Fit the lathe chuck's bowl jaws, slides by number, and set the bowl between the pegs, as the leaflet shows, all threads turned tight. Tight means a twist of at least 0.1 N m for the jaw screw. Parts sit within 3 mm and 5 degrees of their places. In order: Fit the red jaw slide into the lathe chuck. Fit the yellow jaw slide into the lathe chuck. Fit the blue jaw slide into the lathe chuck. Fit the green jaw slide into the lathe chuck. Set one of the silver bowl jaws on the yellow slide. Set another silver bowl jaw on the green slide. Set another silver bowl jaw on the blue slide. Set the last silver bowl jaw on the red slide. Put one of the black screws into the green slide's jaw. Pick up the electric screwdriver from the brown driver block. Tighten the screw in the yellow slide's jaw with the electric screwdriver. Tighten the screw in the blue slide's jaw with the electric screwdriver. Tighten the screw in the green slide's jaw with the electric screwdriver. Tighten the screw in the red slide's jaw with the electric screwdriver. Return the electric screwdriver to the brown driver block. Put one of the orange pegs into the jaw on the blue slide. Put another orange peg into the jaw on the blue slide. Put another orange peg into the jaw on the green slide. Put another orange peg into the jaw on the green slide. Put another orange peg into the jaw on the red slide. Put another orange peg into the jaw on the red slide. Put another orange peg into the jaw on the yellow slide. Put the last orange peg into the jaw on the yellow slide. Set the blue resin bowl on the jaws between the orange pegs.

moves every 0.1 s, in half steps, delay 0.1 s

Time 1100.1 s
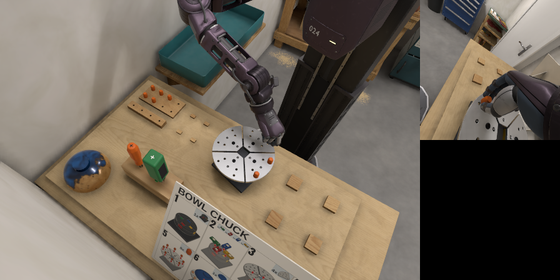C559 R549680361501600500559500419010t513527604i520549605m506550605r492535548l482535544e492614426

hold
R504506501
R506512501
R506518501
R504518499
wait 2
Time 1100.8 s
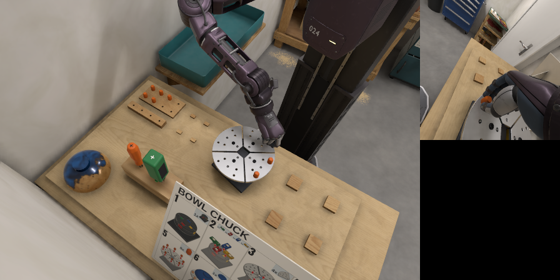C559 R549682361501600500559500419010t513527604i520549605m506550605r492535548l482535544e492616426

R502500500
hold
hold
Rm499497499
hold
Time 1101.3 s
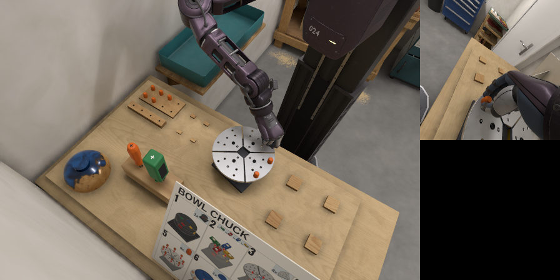C559 R549683361501600500559500419010t513527604i520549605m506550605r492535548l482535544e492616426

R502504498
R502506498t501505499i499497499m500498500
R502506500t500502500i500499500m500499500
Rt500499500i500501500m500501500
Rt500497500i500503500m500503500
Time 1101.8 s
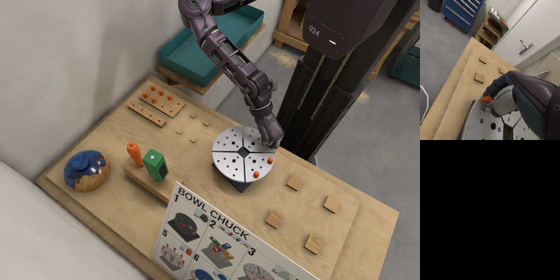C559 R549684361501600500559500419010t513527604i520549605m505550606r492535548l482535544e492617426

Rt500496500i500505500m500505500
R504500499i500504500
Rt500499500i500504500r500500502l500499502
Rl501498503
Rm500501499r500499505l500499504
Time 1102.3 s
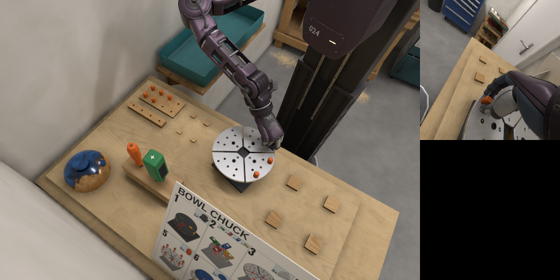C559 R549684361501600500559500419020t513523605i520555606m505555606r492535549l482534544e492617426

Rr500500503
R502496500r499500503l500500503
R502482500
R500468500e494468499
R489458509500502502500r500500501l500500501e488460513
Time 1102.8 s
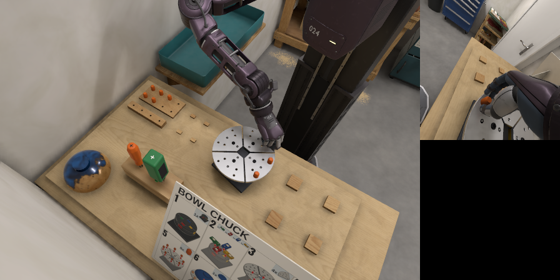C559 R549683362501600500559500419021t513523604i520556606m505556605r491535554l482533549e492617426

R473458521500504500500t500496500i500503500m500504500
R446470541500510500500r500499501
R422482556500514500500
R411498567500516500500
R406504568500516500500
